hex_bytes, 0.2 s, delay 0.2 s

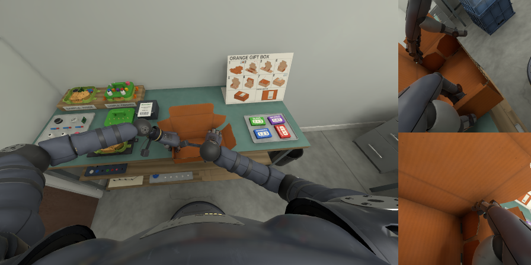R 48 607 327, 1 100 7, 23 -7 97, 96, tips 15 -34 108, 21 128 109, 4 129 110, -12 128 106, -30 122 87. L -131 629 319, -2 100 5, -100 -2 -6, 5, tips 18 -35 125, 23 -56 124, 6 -55 124, -10 -43 53, -22 -42 51. Base. Head -6 56. Camera 670, 0 83 56, 100 0 0

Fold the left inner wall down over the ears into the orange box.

81C8037FC80880482E0008008008008008008008008008008008008008008008007FA8057BE7E78107F8FEF7F880F80A7FB7F4805800800800800800800800800800800800800800800
